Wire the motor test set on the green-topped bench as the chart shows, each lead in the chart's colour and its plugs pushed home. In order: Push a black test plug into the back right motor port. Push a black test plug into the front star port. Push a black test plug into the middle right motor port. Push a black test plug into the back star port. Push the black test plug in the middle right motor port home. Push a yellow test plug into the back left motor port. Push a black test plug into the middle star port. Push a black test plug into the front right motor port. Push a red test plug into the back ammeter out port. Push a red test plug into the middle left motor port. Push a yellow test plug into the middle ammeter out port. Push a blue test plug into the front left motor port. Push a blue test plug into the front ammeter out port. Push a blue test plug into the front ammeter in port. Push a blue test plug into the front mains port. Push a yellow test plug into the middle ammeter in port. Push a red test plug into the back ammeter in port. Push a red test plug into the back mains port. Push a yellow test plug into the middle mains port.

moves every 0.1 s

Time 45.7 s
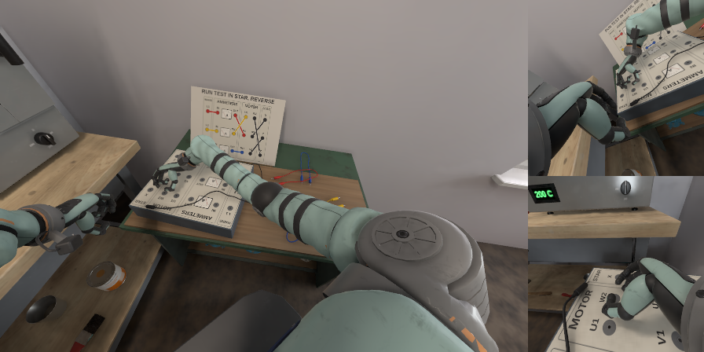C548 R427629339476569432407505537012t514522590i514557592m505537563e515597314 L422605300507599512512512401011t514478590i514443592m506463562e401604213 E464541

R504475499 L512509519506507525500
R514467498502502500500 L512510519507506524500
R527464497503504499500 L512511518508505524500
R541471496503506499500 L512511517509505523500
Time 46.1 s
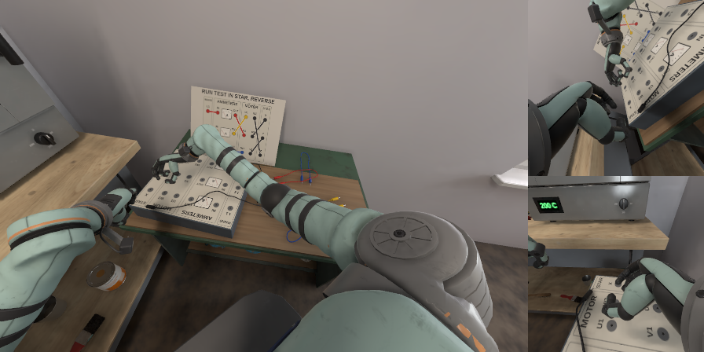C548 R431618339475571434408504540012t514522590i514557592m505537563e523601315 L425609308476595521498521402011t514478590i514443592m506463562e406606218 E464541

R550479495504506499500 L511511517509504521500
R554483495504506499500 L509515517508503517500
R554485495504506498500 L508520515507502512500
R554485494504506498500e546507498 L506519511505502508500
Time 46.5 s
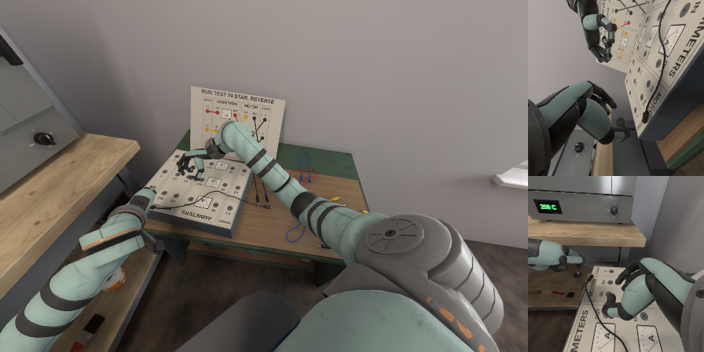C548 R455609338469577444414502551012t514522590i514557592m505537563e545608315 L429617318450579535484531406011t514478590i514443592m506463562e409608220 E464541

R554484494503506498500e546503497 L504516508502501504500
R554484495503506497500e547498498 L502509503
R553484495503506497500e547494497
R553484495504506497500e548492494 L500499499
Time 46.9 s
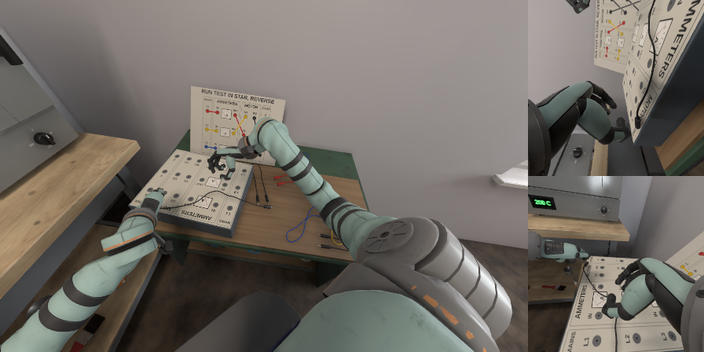C548 R479602336466581452420502560012t514522590i514557592m505537563e566608313 L430621320447577536482532407011t514478590i514443592m506463562e410609221 E464541

R554484495504506497500e548489491
R554484495503506497500e547487488
R553484495503506497500e545486485
R550485495504506497500e542486483
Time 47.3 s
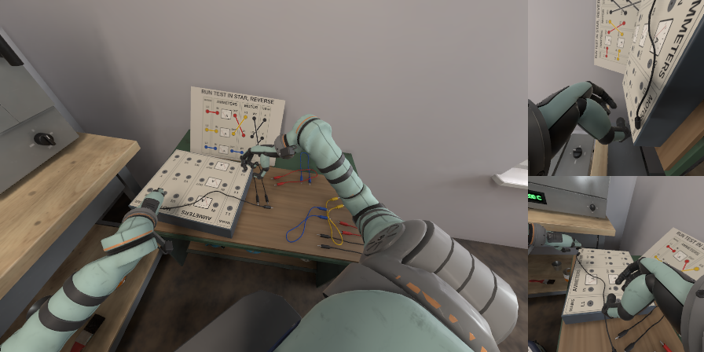C548 R503596334464585461427500568012t514522590i514557592m505537563e587603307 L429622320447577536482532407011t514478590i514443592m506463562e410609221 E464541

R547488495503505497500e537488480
R539497496502504497500e527495477
R530506496502504497500e516503476
R520512497
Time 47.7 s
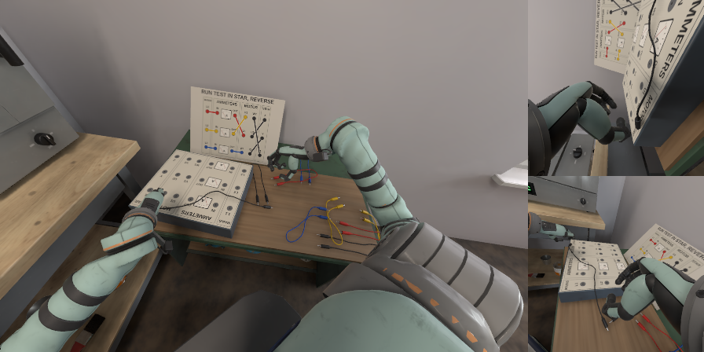C548 R520595333465588468432500573012t514522590i514557592m505537563e600602297 L429621321447577536482532407011t514478590i514443592m506463562e409609221 E464541

R511513499501501499500
R505508499
hold
hold
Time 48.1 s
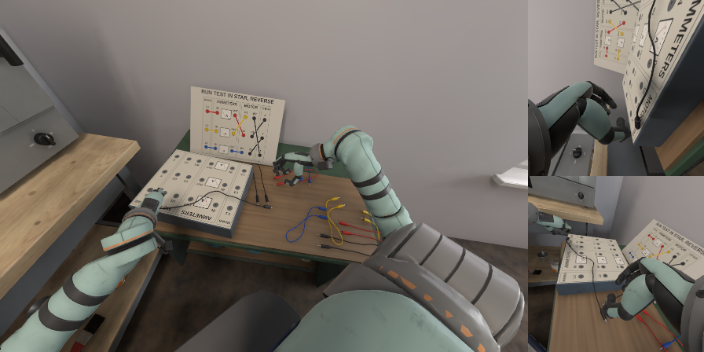C548 R523599333465588469433499574012t514522590i514557592m505537563e600604292 L429622321447577536482532407011t514478590i514443592m506463562e410609221 E464541

hold
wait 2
R499498499 L499498498
R498498499
hold
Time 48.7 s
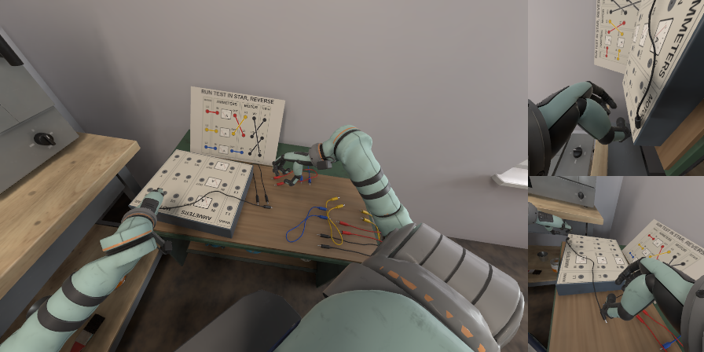C548 R523599333465588469433500574012t514522590i514557592m505537563e600604292 L429621320447577536482532407011t514478590i514443592m506463562e409609221 E464541

hold
hold
L494507503501500500500
L489516507
L487519507
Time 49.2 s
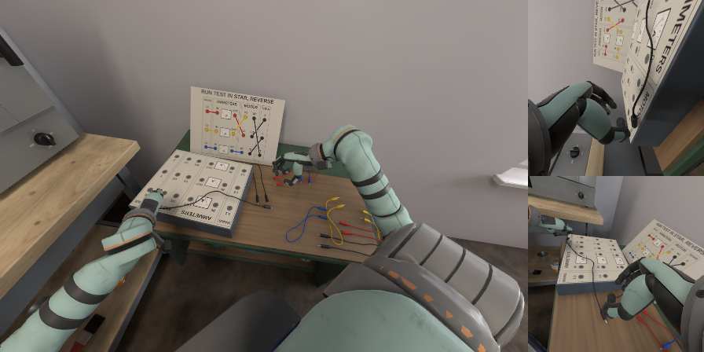C548 R522599333465588469433500574012t514522590i514557592m505537563e600604293 L427624322447576537483533407011t514478590i514443592m506463562e409609221 E464541

L487518507
L489515506
L492510504
L496504501
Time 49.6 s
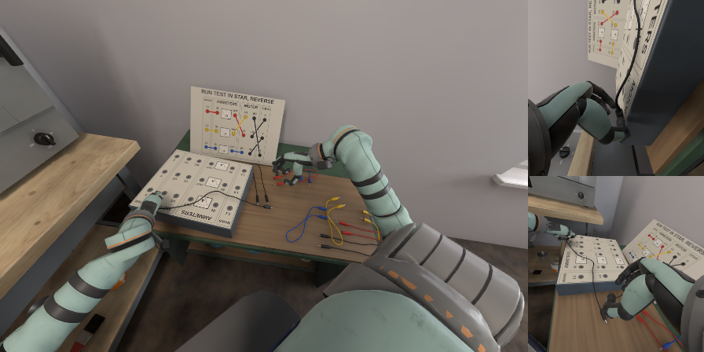C548 R523599333465588469433500574012t514522590i514557592m505537563e600604292 L422633325447576537483533407011t514478590i514443592m506463562e409608221 E464541

hold
hold
hold
Lt500495500i500505500
hold
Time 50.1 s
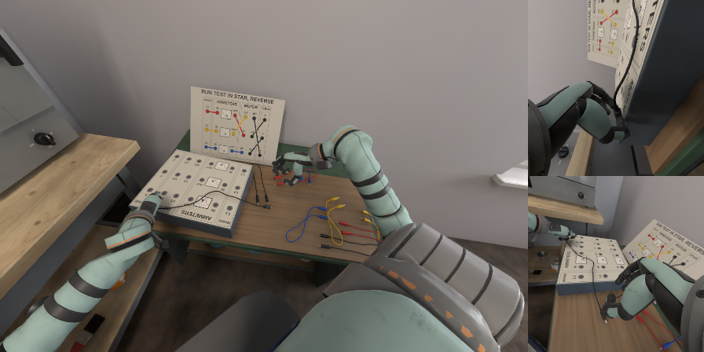C548 R523599333465588469433500574012t514522590i514557592m505537563e600604292 L422633325447576537482533407008t514476590i514446592m506463562e408608221 E464541

Li501505500
Li501505500
Li501505500
Lt500499500i500505500
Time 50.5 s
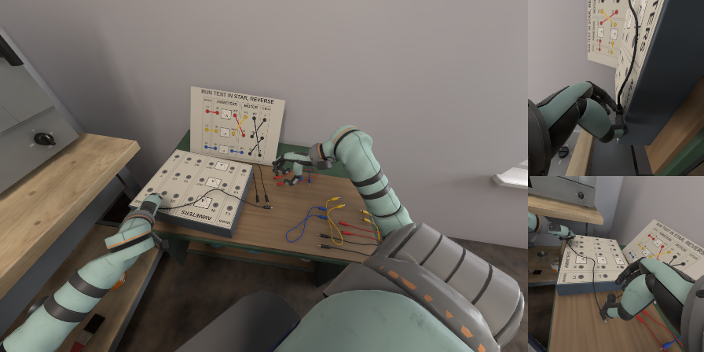C548 R523599333465588469433500574012t514522590i514557592m505537563e600604292 L422633325447576537482533407003t514473590i516451592m506463562e408608221 E464541

Lt500498500i500505500
Lt500500499i500502499
Lt501497498i501503497m500500498
L499499499t501494496i501506495m500500497
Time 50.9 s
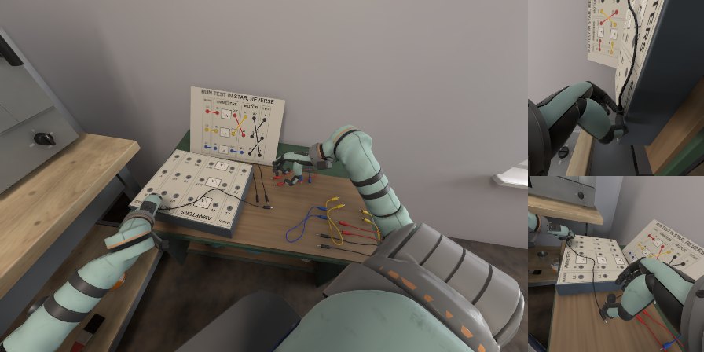C548 R523599333465588469433500574012t514522590i514557592m505537563e600604292 L422633325447576537482533407002t515473590i516453591m506463561e408608221 E464541

Lt501494497
Lt501492497i502507497m500500497
Li501507497
Lm500500497
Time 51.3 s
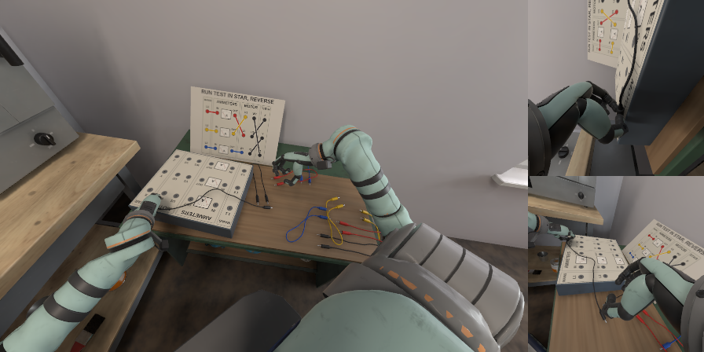C548 R523599333465588469433500574012t514522590i514557592m505537563e600604292 L422633325447576537482533407001t515472590i516453592m506463558e408608221 E464541

Lt500494498i500506497
Lt500496498i501505497m500500497
Lt500497499i501503499m500500499
Lt500499500i500501500m500500501
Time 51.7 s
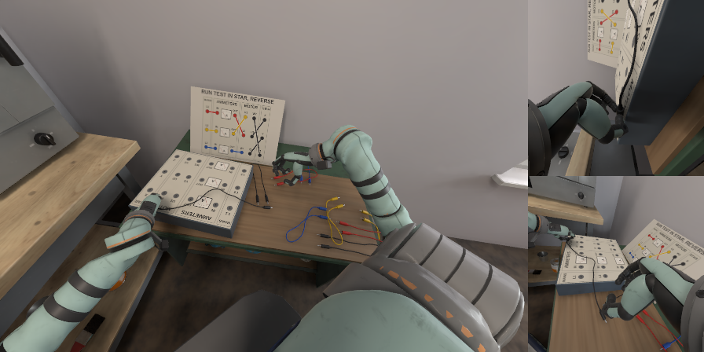C548 R523599333465588469433500574012t514522590i514557592m505537563e600604292 L422633325447576537482533407001t515473590i516453592m506463555e408608221 E464541

Lt500501500i500499500
Lt500502500i499498500
Lt500503500i499498500
Lt500503500i499497500
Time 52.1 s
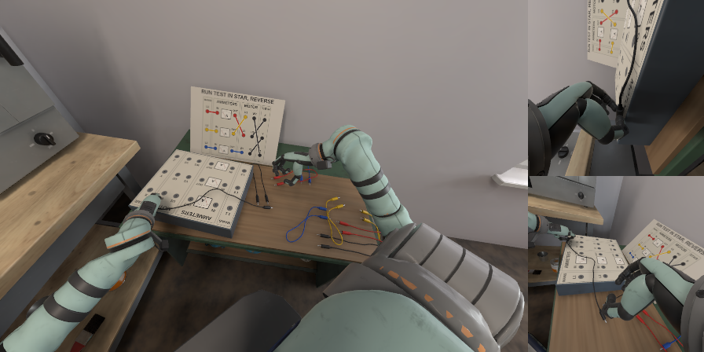C548 R523599333465588469433500574012t514522590i514557592m505537563e600604292 L422633325447576537482533407005t514475590i515451592m506463557e408608221 E464541

Lt500504500i499494500m500500502
Lt500501500m500500504
Lm500500504
Lm500500503
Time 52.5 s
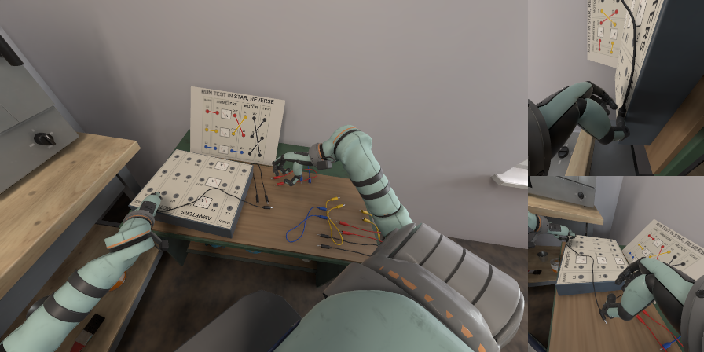C548 R523599333465588469433500574012t514522590i514557592m505537563e600604292 L422633325447576537482533407009t514476590i514445592m506463560e408608221 E464541

hold
Lm500500501
L500499499
L501500500
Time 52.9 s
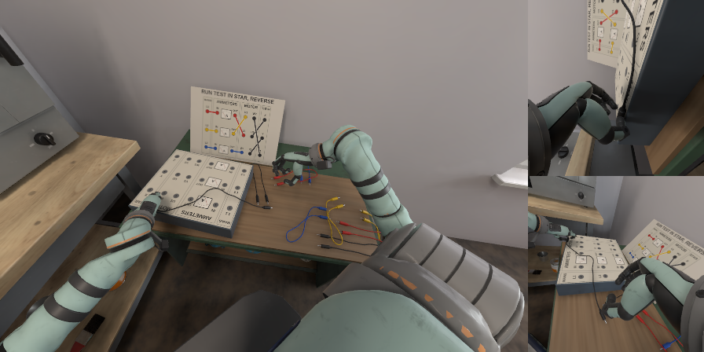C548 R523599333465588469433500574012t514522590i514557592m505537563e600604292 L422633326447576537482533407009t514476590i514445592m506463562e408608221 E464541

L501501500
hold
hold
hold
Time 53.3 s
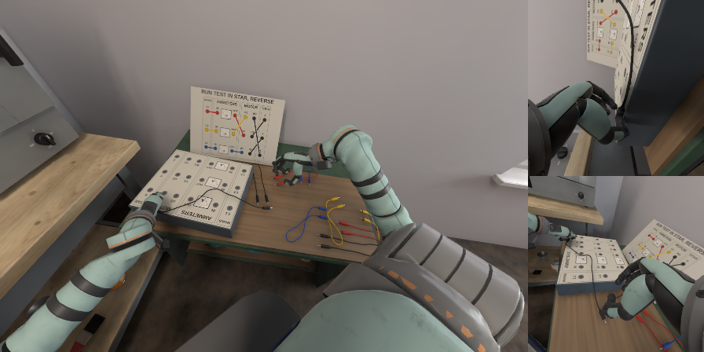C548 R523599333465588469433500574012t514522590i514557592m505537563e600604292 L422634326447577537482533407009t514476590i514445592m506463562e409609221 E464541

Lt501495500i501506499
hold
Li501506500
Li500505500
